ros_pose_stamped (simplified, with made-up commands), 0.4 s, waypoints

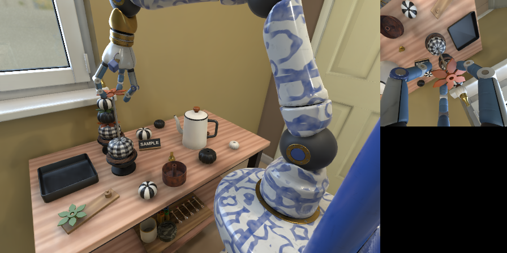R 523 267 1069, 23 14 -96, 84 48 27, 55, tips 0 -35 147, 32 17 147, -31 18 147. Base. Camera -49 442 1258, 68 -56 -47, -62 -78 4
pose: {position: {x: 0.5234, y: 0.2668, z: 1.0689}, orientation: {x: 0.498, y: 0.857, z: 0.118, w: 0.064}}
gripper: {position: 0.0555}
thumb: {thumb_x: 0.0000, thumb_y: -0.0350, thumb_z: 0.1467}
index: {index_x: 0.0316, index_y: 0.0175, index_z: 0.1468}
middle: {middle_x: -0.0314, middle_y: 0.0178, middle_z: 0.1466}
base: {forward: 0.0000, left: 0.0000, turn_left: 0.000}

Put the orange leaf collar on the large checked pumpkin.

pose: {position: {x: 0.5272, y: 0.2668, z: 1.0592}, orientation: {x: 0.498, y: 0.857, z: 0.118, w: 0.064}}
gripper: {position: 0.0410}
thumb: {thumb_x: 0.0000, thumb_y: -0.0352, thumb_z: 0.1465}
index: {index_x: 0.0167, index_y: 0.0155, index_z: 0.1437}
middle: {middle_x: -0.0174, middle_y: 0.0158, middle_z: 0.1435}
base: {forward: 0.0000, left: 0.0001, turn_left: 0.000}
